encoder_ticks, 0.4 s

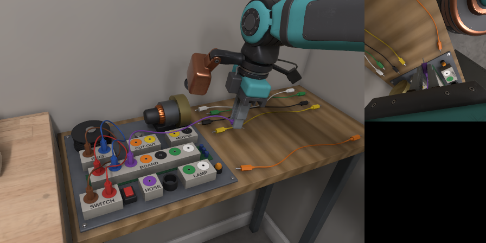R joints -16 -7 114 6 71 -72, 553 169 96, 1 11 -99, -100 6 -1, 13. Camera 52 408 461, 80 -18 -57, -18 -98 5
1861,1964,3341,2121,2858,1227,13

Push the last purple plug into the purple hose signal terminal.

1848,1876,3463,2494,2681,1169,0
